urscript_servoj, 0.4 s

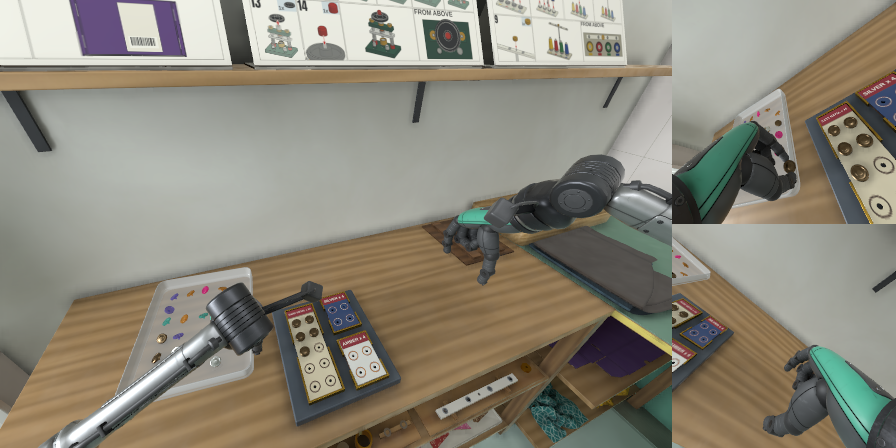R joints 52 76 -36 119 72 -69 23, 491 -288 201, 0 -1 -100, 97 26 0, 49, tips 15 3 125, 15 91 125, 6 43 74, -10 40 66, -22 39 60. L joints 38 30 -50 121 8 -107 73, 458 108 64, 0 1 -100, -92 -40 0, 8, tips 15 -30 124, 15 -62 125, 6 -44 72, -10 -40 64, -21 -39 58. Torso joints 248. Base. Head -6 26. Camera 145 -10 521, 83 -9 -54, -10 -99 1
servoj([0.9133, 1.3301, -0.6342, 2.0780, 1.2520, -1.2108, 0.4078]) # right
rq_move(124) # right
set_thumb([0.015, 0.003, 0.125]) # right
set_index([0.015, 0.091, 0.125]) # right
set_middle([0.006, 0.043, 0.074]) # right
set_ring([-0.010, 0.040, 0.066]) # right
set_little([-0.022, 0.039, 0.060]) # right
servoj([0.6703, 0.5196, -0.8743, 2.1063, 0.1376, -1.8621, 1.2805]) # left
rq_move(233) # left
set_thumb([0.015, -0.030, 0.124]) # left
set_index([0.015, -0.062, 0.125]) # left
set_middle([0.006, -0.044, 0.072]) # left
set_ring([-0.010, -0.040, 0.064]) # left
set_little([-0.021, -0.039, 0.058]) # left
set_torso([0.248])
set_base([0.000, 0.000, 0.0000])
set_head([-0.1047, 0.4547])

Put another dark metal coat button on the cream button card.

servoj([0.9125, 1.3297, -0.6347, 2.0770, 1.2516, -1.2097, 0.4073]) # right
rq_move(123) # right
set_middle([0.006, 0.043, 0.073]) # right
set_ring([-0.010, 0.040, 0.065]) # right
set_little([-0.021, 0.039, 0.060]) # right
servoj([0.7451, 0.4774, -0.9591, 2.0700, 0.3002, -1.5898, 0.9328]) # left
rq_move(239) # left
set_thumb([0.015, -0.031, 0.124]) # left
set_index([0.015, -0.061, 0.125]) # left
set_middle([0.006, -0.043, 0.072]) # left
set_little([-0.022, -0.039, 0.058]) # left
set_base([0.000, 0.000, -0.0003])
